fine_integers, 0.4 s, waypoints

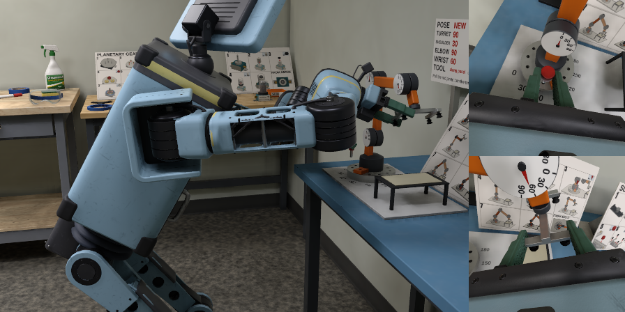R 645 -50 226, 92 -10 -39, 12 -86 50, 64. L 565 157 107, 74 19 -65, 25 -97 0, 20. Base. Camera 152 -1373 500, 4 96 -27, 100 -5 -1
64500,-4965,22624,22826,5438,14732,6369,56544,15735,10738,-27384,-3416,-12711,2028,0,0,0

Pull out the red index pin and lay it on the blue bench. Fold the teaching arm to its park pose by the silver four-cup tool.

60304,-3926,15426,23341,4677,14165,5367,54645,19229,10965,-28874,-3323,-9684,0,1,22,10
